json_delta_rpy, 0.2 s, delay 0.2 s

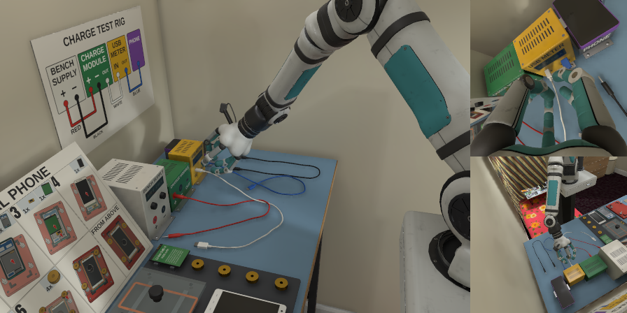R 677 -372 81, 71 3 -71, -71 -4 -71, 24, tips 0 2 126, 23 -8 147, 17 23 147, -17 24 147, -22 -8 147. Base. Camera 272 520 647, 30 -81 -50, -94 -33 -4

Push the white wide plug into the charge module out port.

{"arm": {"position": {"x": -11.6, "y": 0.0, "z": 4.8}, "rotation": {"roll": -0.3, "pitch": -0.4, "yaw": 0.0}}}
